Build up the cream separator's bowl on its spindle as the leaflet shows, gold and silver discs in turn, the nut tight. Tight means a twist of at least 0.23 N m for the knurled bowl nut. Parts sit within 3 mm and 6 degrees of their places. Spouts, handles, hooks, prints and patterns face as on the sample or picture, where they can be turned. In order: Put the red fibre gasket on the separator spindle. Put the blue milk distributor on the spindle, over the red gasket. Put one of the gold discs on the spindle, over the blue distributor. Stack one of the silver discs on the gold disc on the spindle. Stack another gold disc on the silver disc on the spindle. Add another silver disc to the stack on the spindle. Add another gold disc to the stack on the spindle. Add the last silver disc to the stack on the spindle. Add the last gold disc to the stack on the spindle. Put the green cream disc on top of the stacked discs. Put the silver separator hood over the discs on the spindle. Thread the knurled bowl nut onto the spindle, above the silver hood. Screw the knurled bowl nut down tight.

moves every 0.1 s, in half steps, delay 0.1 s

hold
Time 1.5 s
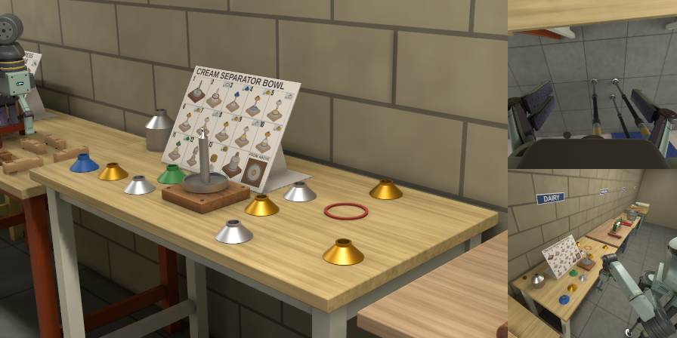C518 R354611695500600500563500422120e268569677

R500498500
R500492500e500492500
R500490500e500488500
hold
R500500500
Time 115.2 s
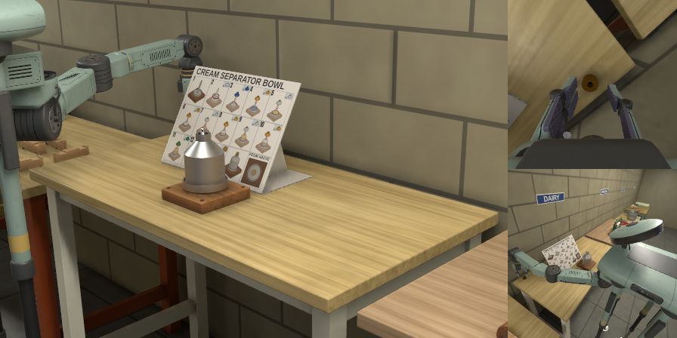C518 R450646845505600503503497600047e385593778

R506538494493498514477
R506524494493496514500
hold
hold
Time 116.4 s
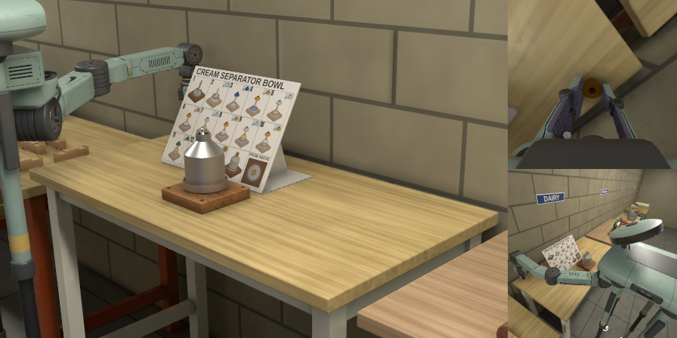C518 R450651845506600503504497600032e384596779

R484428455494474508500
R475410439496470502500
R467408433498466500500
R469410427498466498500
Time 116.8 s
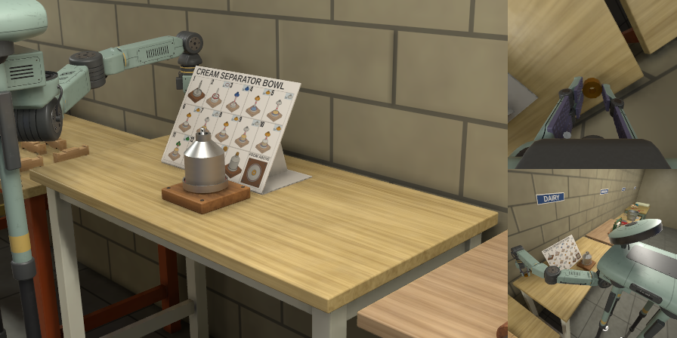C518 R447639837499600500486500599032e378589779

R471414421498466500500
R472418415500466500500
R478422411500466500500
R480424407498468500500
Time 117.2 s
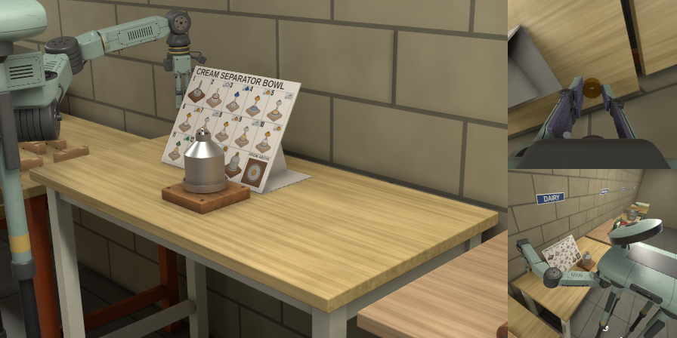C518 R440622822500600501462499593032e363578778

R484430405498468500500
R488434400498466500500
R494440398498466500500
R498446394498466500500
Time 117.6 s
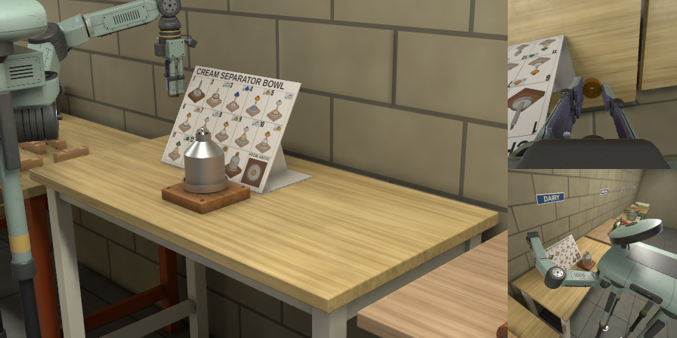C518 R437607802500600501442499581032e354569773

R501452388498466500500
R505458388498468500500e491464478
R509466388498468500500e504484492
R513472385498466500500e512488496
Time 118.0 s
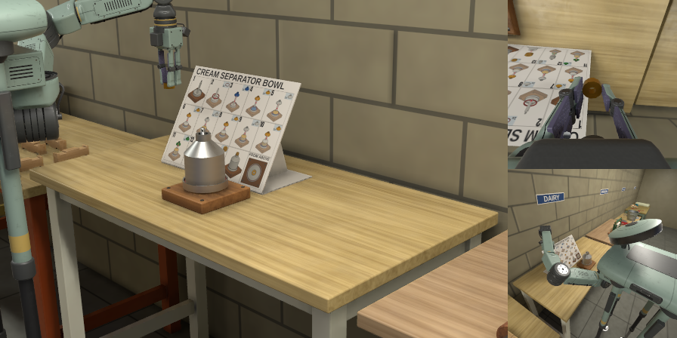C518 R438597780500600501424500565032e351560768

R519478385498466500500e526494501
R523484383498466500500e534490499
R527492383498466500500e546496502
R531498385500466500500e558500506
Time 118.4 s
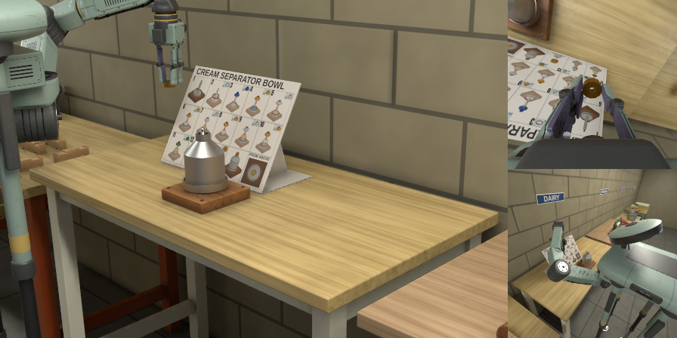C518 R441592757500600500410500544032e356558768

R533502387500468500500e568502505
R537508388498466500500e576504503
R539512388498466500500e586508498
R542516394498466500500e588506492
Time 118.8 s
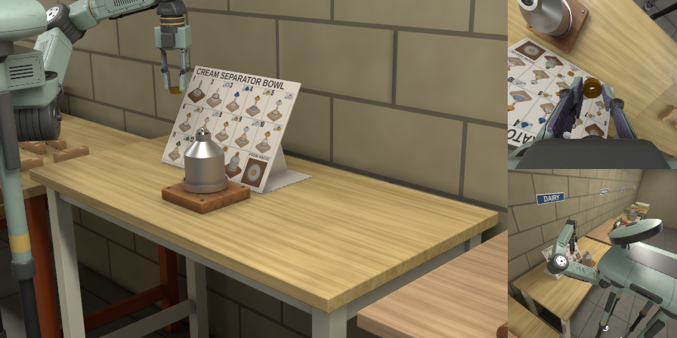C518 R449593734500600500402499521032e370557769

R544522394500466498500e596508486
R548524396500466498500e601514482
R550528396500466498500e601510474
R548530402498468500500e587494462
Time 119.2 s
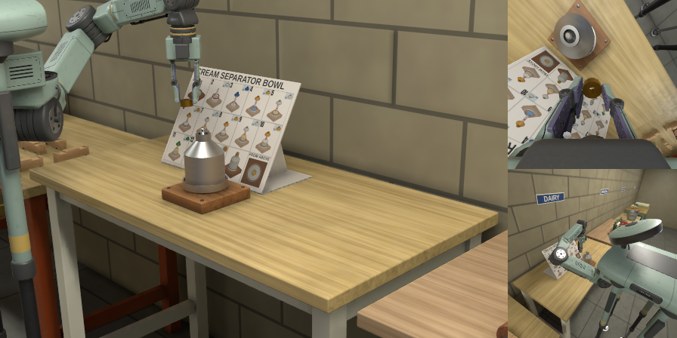C518 R458597712500600501400500497032e389559766

R543528416498472498500e571494463
R533520439500478498500e561514475
R519512465500486498500e542518488
hold
